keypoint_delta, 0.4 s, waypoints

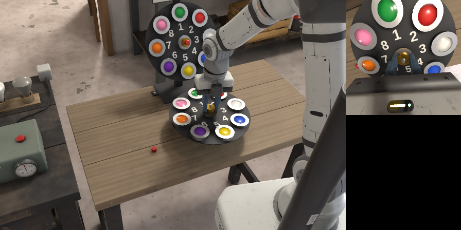R 140 742 838, 0 100 0, 98 0 19, 27. Camera 847, 2 68 73, 100 -2 0

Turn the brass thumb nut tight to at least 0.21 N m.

R501500500516501536483501464
